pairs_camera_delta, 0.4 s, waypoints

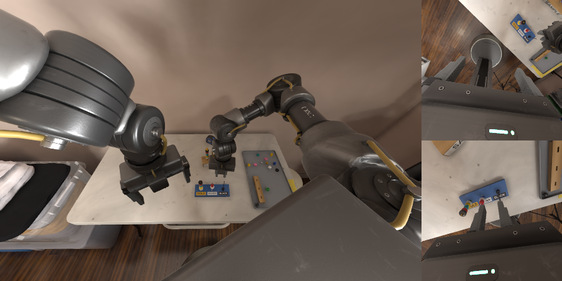R 48 164 689, 0 68 74, 99 9 -8, 27. L -117 121 365, 0 68 73, 88 -35 32, 110. Base. Camera 780, 0 -68 -73

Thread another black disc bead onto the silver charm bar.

R: position x=+98 y=-4 z=+42 rotation rx=-0.5 ry=+2.5 rz=+2.7 grip=+7 | L: position x=+1 y=-1 z=+0 rotation rx=+0.0 ry=+0.0 rz=+0.1 | base forward=+0 left=+0 turn_left=+0.0
